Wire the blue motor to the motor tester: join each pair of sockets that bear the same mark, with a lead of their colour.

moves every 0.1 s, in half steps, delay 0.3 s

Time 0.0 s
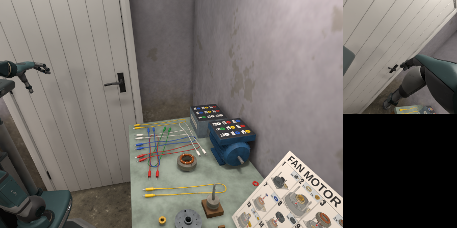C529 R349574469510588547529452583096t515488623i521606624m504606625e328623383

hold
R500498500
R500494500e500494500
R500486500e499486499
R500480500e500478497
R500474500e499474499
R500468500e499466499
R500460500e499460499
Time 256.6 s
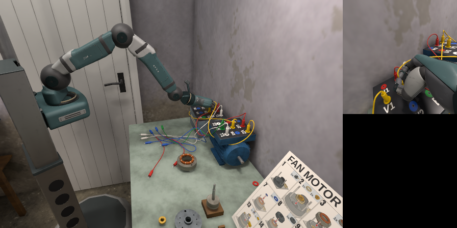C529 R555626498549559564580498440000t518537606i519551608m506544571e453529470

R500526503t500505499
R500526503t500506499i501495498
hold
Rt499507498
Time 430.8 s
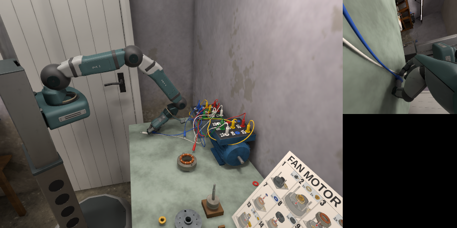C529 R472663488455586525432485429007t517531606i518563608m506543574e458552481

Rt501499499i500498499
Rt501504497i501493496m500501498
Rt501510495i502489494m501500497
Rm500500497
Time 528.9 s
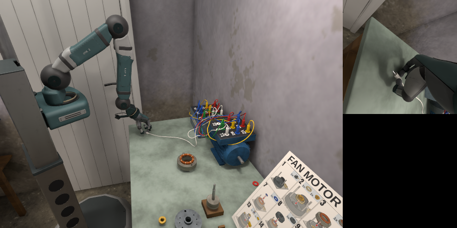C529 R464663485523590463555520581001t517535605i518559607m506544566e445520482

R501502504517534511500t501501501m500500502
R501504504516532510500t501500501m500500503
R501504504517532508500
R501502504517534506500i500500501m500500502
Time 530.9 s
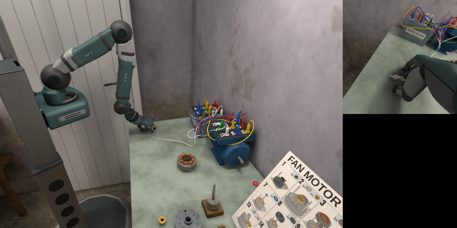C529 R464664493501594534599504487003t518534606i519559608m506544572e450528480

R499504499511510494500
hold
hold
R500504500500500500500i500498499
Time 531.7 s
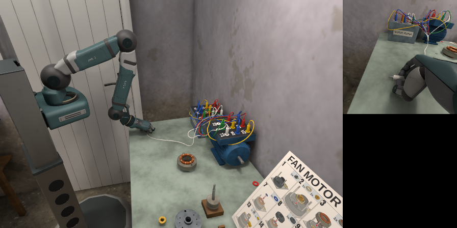C529 R464664493514587548596500472002t518534606i519559607m506544572e453536481

Ri501490495m500500497
Rm500500497
Rm500500497
Rm500500497
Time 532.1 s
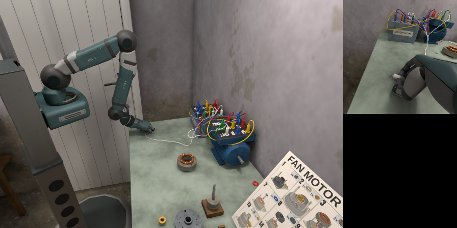C529 R464664493514587548596500472000t518536606i519557607m506544569e453536481

hold
Rm500501498
hold
hold
R503482500499498499500t501515492i503487493
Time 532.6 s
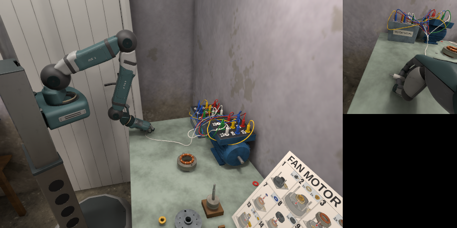C529 R464664493514587548596500472000t518536606i519557607m507545564e453536481

R507464499496496496500t501516491i503487492m500500499
R513452493489488492500t501515492i503487493
R518452490480482486500t500510494i502490495
R525460489476480485500t499507496i501493497
R528470489475480483500
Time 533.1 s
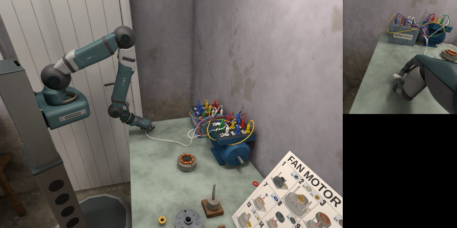C529 R466658493515588545597496475000t518536606i518557607m507545563e451529479

R531472486475480483500
R534472483473482482500
R541470482473482482500
R547468479472484483500
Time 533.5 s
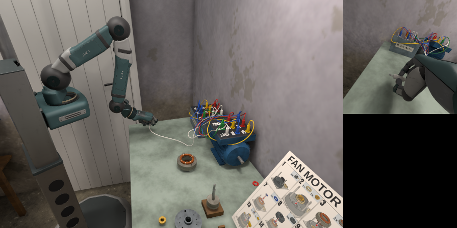C529 R472650489520593531598481492000t517536606i518557607m507545562e447521476

R548468474470484485500
R549468473470486485500
R552468473470486485500t501509495i502492496
R557468472470488485500
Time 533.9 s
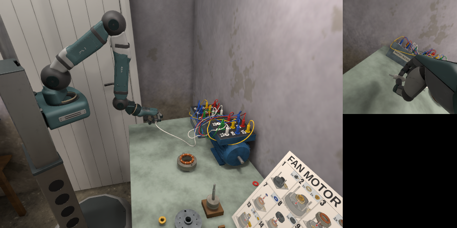C529 R483643483530595512594468512000t517536606i518557607m507545562e444515471

R561466470469488483500t501510494i502491495
R561466467467488485500t501512493i501489494
R562466469469488486500t501514492i501488493
R565466466469490486500t502515491i503487492
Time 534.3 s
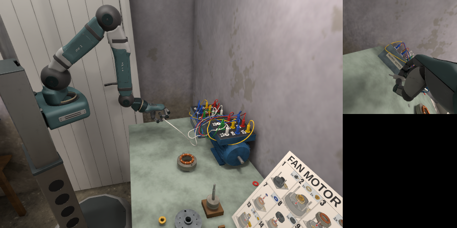C529 R496636477541591494588462529000t517536606i519557607m507545562e441511467

R566466464467490487500t502516490i503485491
R568464463467490487500
R571464463467492487500
R572466462467492487500
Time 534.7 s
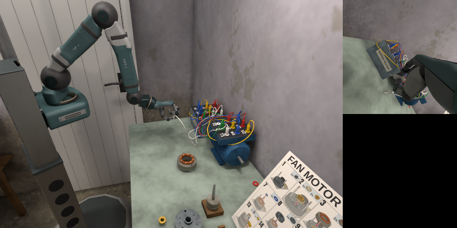C529 R508629470549584479582463543000t518536606i519557607m507545562e439508463

R573466460466492489500
R576464460466492489500
R578462459466494489500
R578464459465494490500
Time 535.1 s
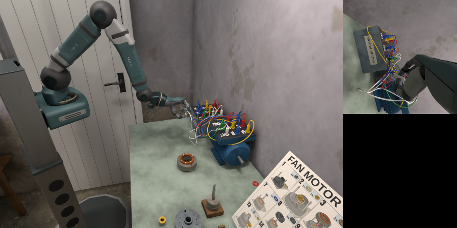C529 R524621461558572463576468557000t518536606i519557607m507545562e440508460

R578470459465494490500
R578476459466494492500
R573484460469496492500
R566492464472496492500
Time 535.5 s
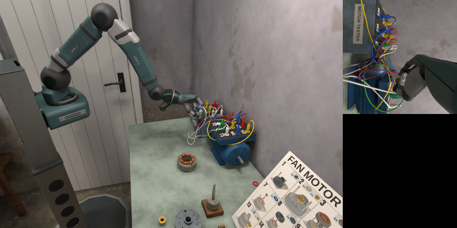C529 R543613451566554448570481568000t518536606i519557607m507545562e442511457

R551498472479498493500
R535498482484498496500
R517498491t501515491i502487492
R504500499t500511494i501490495
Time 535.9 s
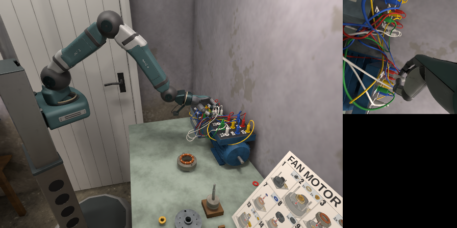C529 R555611444569542441568490572000t518536606i519557607m507545562e447518455

R500500500t500507496i501494497
hold
hold
R497508503500500503500
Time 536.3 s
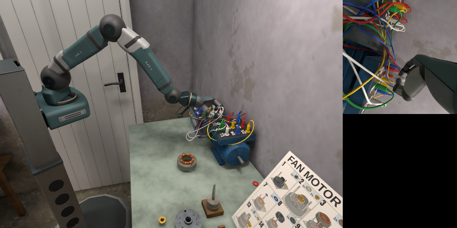C529 R558610443570539440568492573000t518536606i518557607m507545562e448519454

R494518503503500506500
R496526501
R497526503503500503500
R499520501
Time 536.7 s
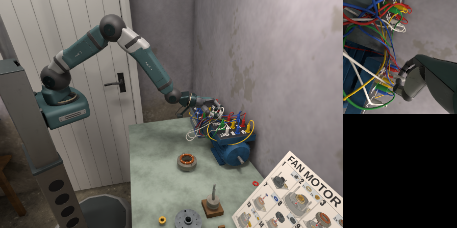C529 R557612443569541440568492573000t518536606i520557607m507545562e449519454

R499512501
hold
R500504500t501509495i500491495
Rt502511494i501490494
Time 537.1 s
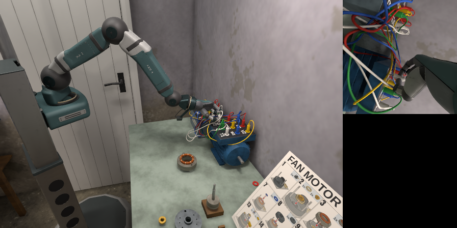C529 R557616443568542440568492573000t517536606i520558607m507545562e450522454

Rt502513493i502488494
Rt502517490i503485491
R501506499t503521487i504481488
R501508499t503522486i504481487
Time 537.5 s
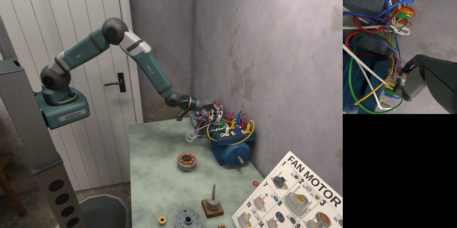C529 R557617443568542440568492573000t517536606i519557607m507545562e450522454

R501512499
R501516499
R501518499
R501520499
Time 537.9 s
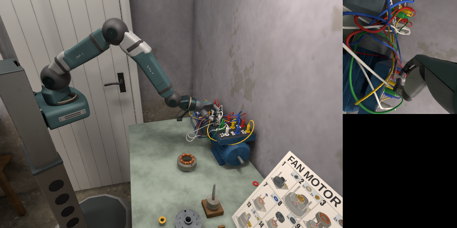C529 R557618443568542440568492573000t517537606i519557607m507545562e451523454

R501520499500500503500
R501520499
hold
hold
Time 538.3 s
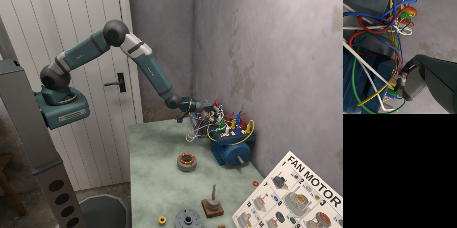C529 R557619443568542440568492573000t515537606i519557607m507545562e451524454

hold
R500520500
hold
R501522499
R500522497
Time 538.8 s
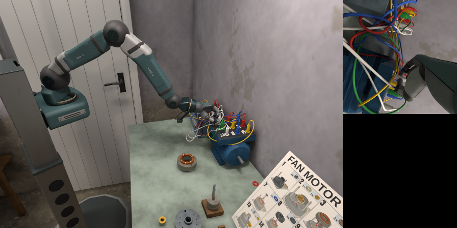C529 R557619443568542440568492573000t514538605i519557607m507545562e451524454

R500522497
hold
hold
R501524499
hold
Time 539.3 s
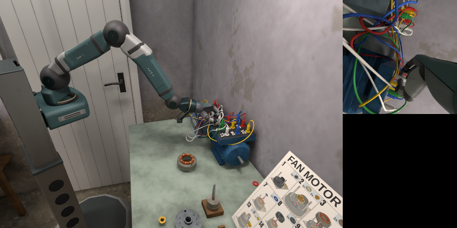C529 R557619443568542440568492573000t513538605i519557607m507545562e452524454

R501526499
hold
R501526499
hold
hold
R506504500500500500500
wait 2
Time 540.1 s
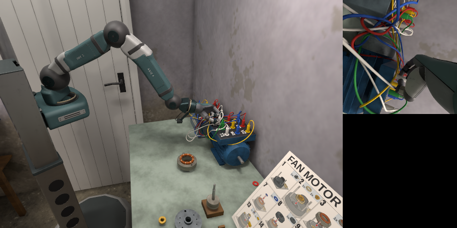C529 R557620443568542440568492573000t512538605i519557607m507545562e452525454

hold
R503502500500500500500
hold
hold
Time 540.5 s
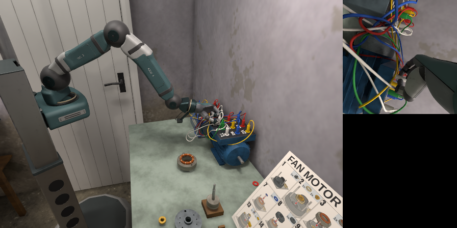C529 R557619443568542441568491572000t513537605i519557607m507545562e452524454

hold
hold
R501500501
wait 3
R501506499t507520488i504482488m500500501
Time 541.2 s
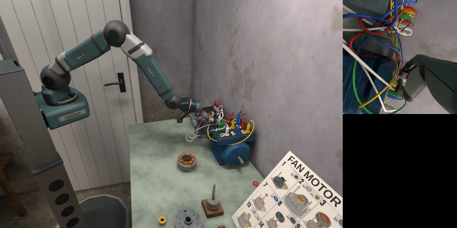C529 R557619443568542441568491572000t514537605i519557607m507545562e451524454

R500518497499500501500t506512493i502489493m500499504
R500528497497500503500t505499500i500501498m500498508
R500528497t504493501i499506500m500500506
Rt504493502i498507501m500500506
Rt503494501i498507502m500500502
Rt503495501i498507503m500500502
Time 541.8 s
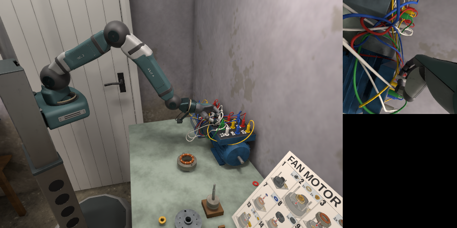C529 R557622443568542440568492573001t516535605i519558605m507543569e452526454

Rm500500502
R500502497503502503500t504497501
R501484496509504508500m500500502
R503468497513506513500
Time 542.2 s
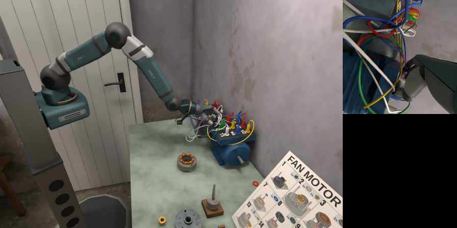C529 R557622443568542440568493573009t516530606i518564607m507543572e452526454

R503456497516506513500i500499500m499500502
R503458497514506511500t499501500i500497499
R501468499510506510500t498502500
R500478500507504507500i500498499
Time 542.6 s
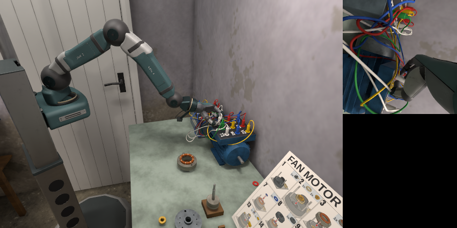C529 R557616443563552442571492570012t520528607i517567609m506543574e449520454

hold
Ri500499500
R500500500
hold
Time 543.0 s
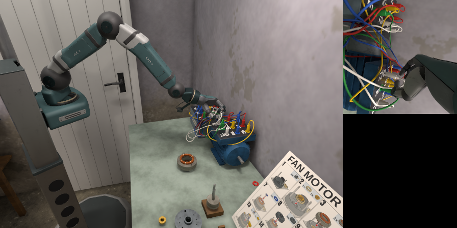C529 R557612442558558443573492567009t518530607i518565608m506543575e446516454

Rt500504500i501495500
R501500499
R503500497t500504500i501495500
R504500496i500495500
Ri500495500
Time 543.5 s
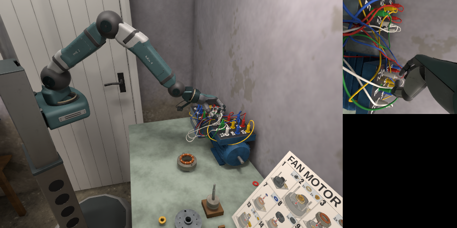C529 R557612442558558443573492567004t518533607i518560608m506543575e446516454

Rt499502500i500494500
Rt500503499i501494499
hold
Rt500503500i501495499
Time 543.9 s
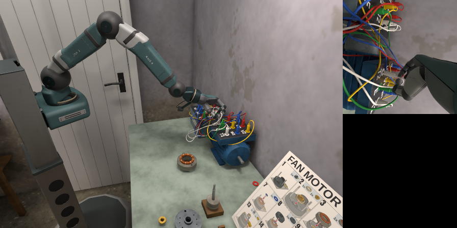C529 R558612442558558443574492567000t518535607i519556609m506543575e446516454

Rt500503500i501495499
Rt500504500
Rt500502498i500497498
R499502499t501508495i501492494m501500497
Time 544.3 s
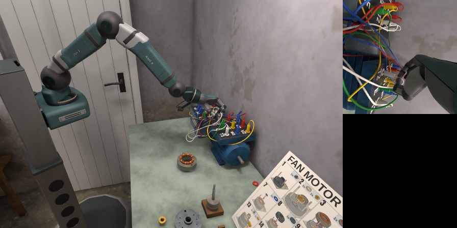C529 R558611442558558443574492567000t518537607i520552609m506543575e446516454

R499504501t501512492i502488491
R499508504t501513493i502488492m500500497
R500514503t501513493i502487492m500500497
R500522500t501515491i503485490m500500497
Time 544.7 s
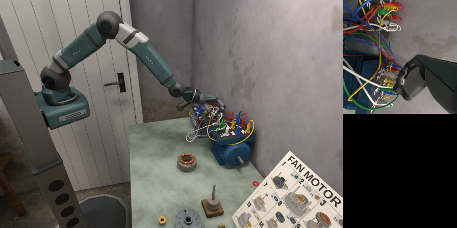C529 R557612442558558443573492567000t518538606i520551607m507543572e446516454

R501528499t502517490i503484488m500500497
R503532497t502519488i504482486m500500497
R500528497t503521486i505480485m500500497
R497530497500500503500t504522485i505479484m500500497
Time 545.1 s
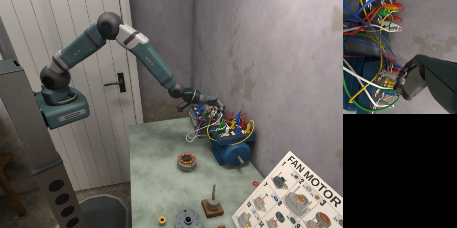C529 R558613442559558443573491567000t518540605i520550607m506543569e447518454

Rm500500497
hold
Rm500501498
hold
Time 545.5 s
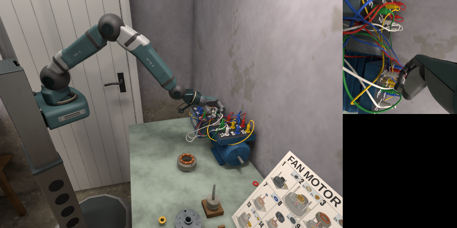C529 R558614442559558444574491567000t517541604i520550605m507543564e448519454

R504504501500500500500
hold
Rm500501499
R500508497
hold
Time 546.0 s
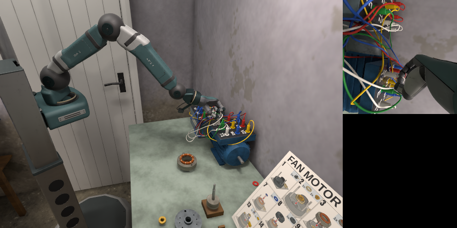C529 R559613442558559444574491567000t518541604i520549606m507544563e448518454

hold
R501502501
hold
hold
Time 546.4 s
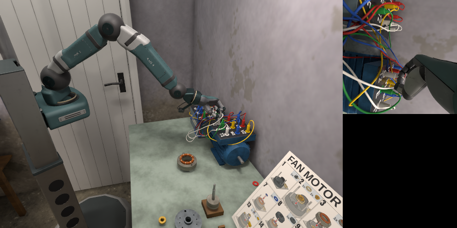C529 R558613442559558444574491567000t517541604i520550606m507545562e448518454

R501502499
R500500500
hold
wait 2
R500502500
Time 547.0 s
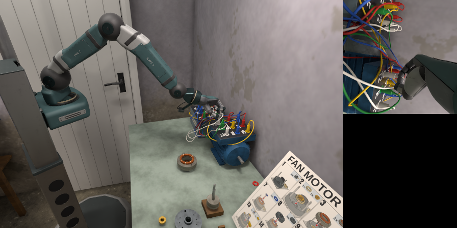C529 R558613443559558444574491567000t517541604i520550606m507545562e447518454

R497516497t503514492i503487490m500500502
R494530494499500501500t500496499i499507499m500498506
R494530494499500504500t499481502i497522502m500497508
R497528497t500477503i497524502m500499505
Rt501480502i497522501m500500503
Rt500492500i499508500m499501507
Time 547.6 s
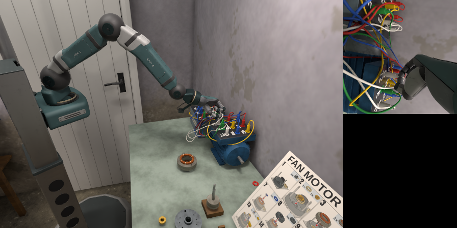C529 R557616442558559444574492567000t516536604i519558606m507543568e448519454

Rt500499500i500501500m499501508
Ri500497500m500502507
hold
Rm500502504
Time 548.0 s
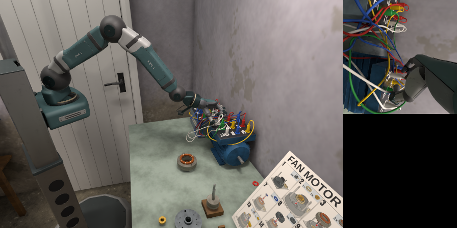C529 R557617442558559443574492567027t516518606i516577607m506543572e449520453

hold
hold
R501492501
R497480506m500502503
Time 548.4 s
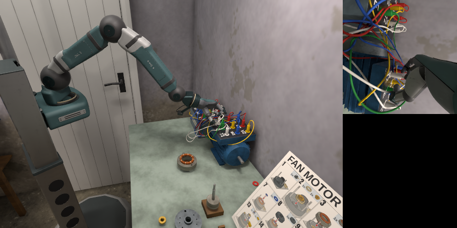C529 R557617442558559443574492567024t516520606i516575607m506543575e449520453

R489462511500498500500m500502502
R479448518500496500500m500500499
R459440530500494500500m500499497
R444440540500494500500
R438452526m500499498
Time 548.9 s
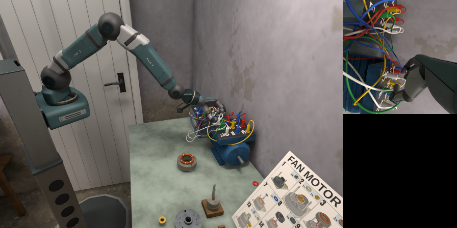C529 R555610445559558444573492568025t516520606i516574607m506545577e445514455

R439468504
R442478493
R443478489
R443478489500502500500
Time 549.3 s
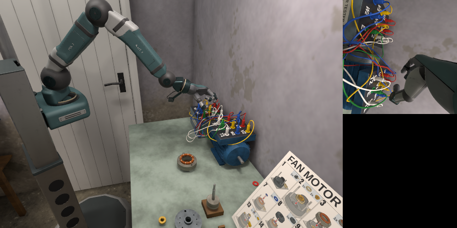C529 R544601450561558446571492570025t516520606i516574607m506544575e434502457

R443478489500502500500
R442478487
R442478487500502503500
R442478487501504501500
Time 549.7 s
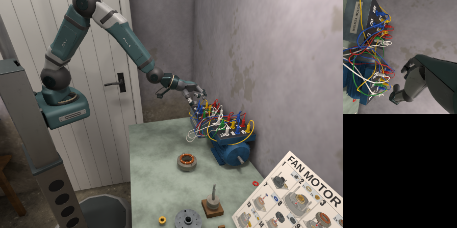C529 R532596448560558445571492570025t516520606i516574607m506544574e424495456

R445478490
R465486493
hold
hold
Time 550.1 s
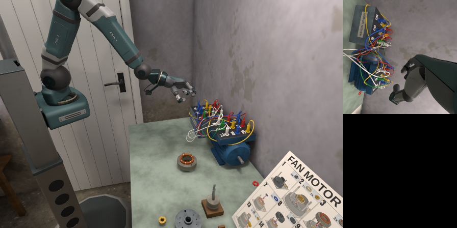C529 R519591446559559444573492568025t516520606i516574607m506544574e413489456

hold
hold
R499500499
R499500499
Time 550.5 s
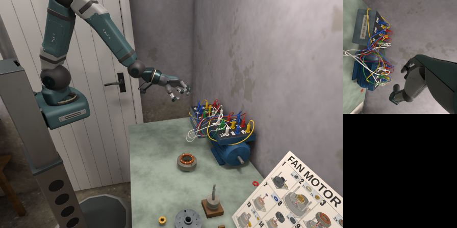C529 R516590446559559444573492568025t516520606i516574607m506544574e412488456

hold
hold
hold
hold
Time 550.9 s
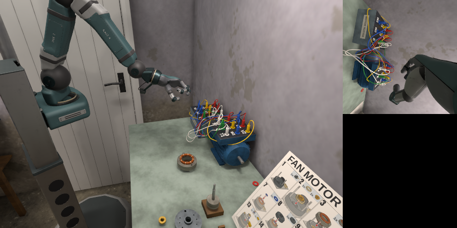C529 R516590445559559444573492568025t516520606i516574607m506544574e412488456

hold
hold
hold
hold
